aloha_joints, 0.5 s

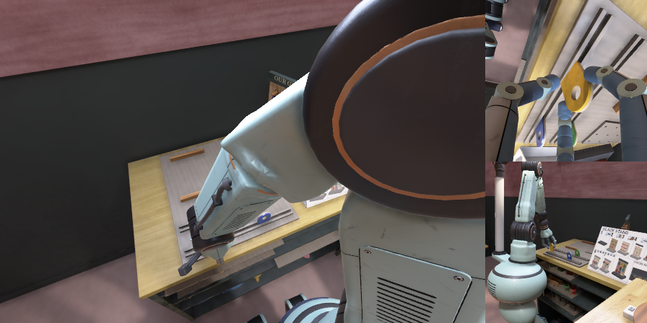R joints -36 9 143 -53 17 88, 281 166 94, 24 -2 -97, 97 -4 24, 38, tips 0 -17 147, 29 15 149, -28 14 149. Torso joints 270. Base. Camera 45 180 697, 61 -25 -75, -38 -92 0
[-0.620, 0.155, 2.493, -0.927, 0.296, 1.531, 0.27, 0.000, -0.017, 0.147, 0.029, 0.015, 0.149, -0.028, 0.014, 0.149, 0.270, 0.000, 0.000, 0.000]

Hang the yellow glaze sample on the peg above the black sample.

[-0.491, 0.159, 2.280, -0.794, 0.475, 1.425, 0.16, 0.000, -0.017, 0.147, 0.022, 0.014, 0.148, -0.021, 0.013, 0.148, 0.270, 0.000, 0.000, 0.000]
